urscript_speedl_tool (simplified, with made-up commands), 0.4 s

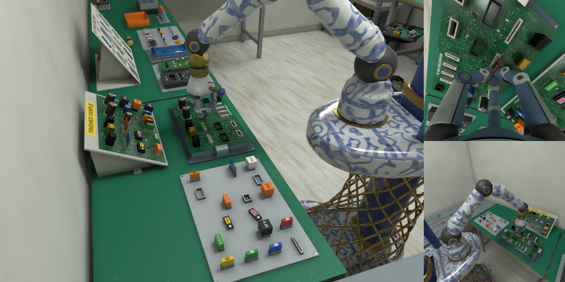R -44 610 929, 2 100 1, -96 2 -29, 0, tips 0 -10 147, 6 3 146, -7 3 146. Base. Camera 697, -1 62 79, 100 2 0

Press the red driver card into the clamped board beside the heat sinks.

speedl(in_tool([-0.002, 0.001, 0.009, 0.00, 0.00, 0.00]), a=5)
rq_move(255)
set_thumb([0.000, 0.000, 0.000])
set_index([0.000, 0.000, 0.000])
set_middle([0.000, 0.000, 0.000])
set_base([0.000, 0.000, 0.000])
